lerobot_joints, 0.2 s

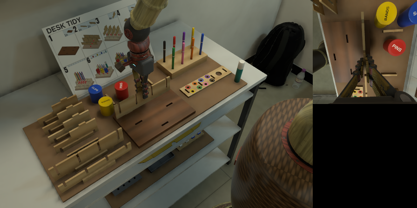R joints 9 34 33 82 1 33 102, 609 -88 858, -4 1 -100, 93 -37 -4, 5. Torso joints 309. Base. Camera 182 521 1604, 35 -58 -74, -86 -51 -1
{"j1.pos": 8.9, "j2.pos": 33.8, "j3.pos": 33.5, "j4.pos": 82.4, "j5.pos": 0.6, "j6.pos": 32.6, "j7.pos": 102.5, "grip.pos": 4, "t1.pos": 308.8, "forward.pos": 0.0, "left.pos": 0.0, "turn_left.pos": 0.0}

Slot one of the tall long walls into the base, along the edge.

{"j1.pos": 8.6, "j2.pos": 32.2, "j3.pos": 34.9, "j4.pos": 84.3, "j5.pos": 0.4, "j6.pos": 28.6, "j7.pos": 102.4, "grip.pos": 0, "t1.pos": 308.8, "forward.pos": 0.0, "left.pos": 0.0, "turn_left.pos": 0.0}
